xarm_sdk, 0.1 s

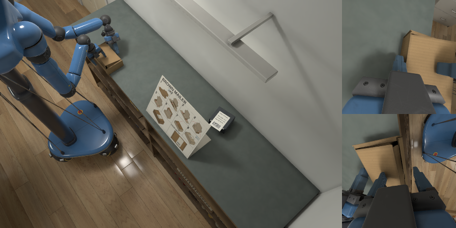R 390 -24 87, 21 0 -98, -98 -3 -21, 76. L 530 -19 55, -14 -57 -81, -98 -2 18, 0. Base. Camera 81 -1274 1574, 26 37 -89, 79 -61 -2
right.set_servo_cartesian([390.2, -24.3, 86.6, -167.7, -0.1, -88.3])
right.set_gripper_position(685)
left.set_servo_cartesian([529.5, -19.4, 54.6, 167.3, -34.0, -81.5])
left.set_gripper_position(0)
base.move(0.0, 0.0, 0.0)

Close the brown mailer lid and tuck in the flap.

right.set_servo_cartesian([386.5, -24.2, 71.3, -168.3, -0.2, -88.4])
right.set_gripper_position(681)
left.set_servo_cartesian([529.4, -19.5, 54.7, 167.3, -34.0, -81.5])
left.set_gripper_position(4)
